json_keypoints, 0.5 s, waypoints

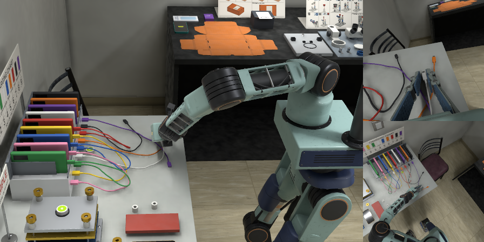R 472 -243 22, 11 -78 -61, -99 -14 0, 19. Base. Camera 532 1285 1041, -8 -84 -53, -100 7 4
{"arm": {"points": [458.4, -149.3, 96.0, 491.3, -240.2, 22.2, 452.5, -245.9, 22.3]}, "base": [0.0, 0.0, 0.000]}

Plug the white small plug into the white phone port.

{"arm": {"points": [457.7, -142.7, 95.1, 482.4, -233.8, 20.3, 462.5, -237.1, 20.5]}}
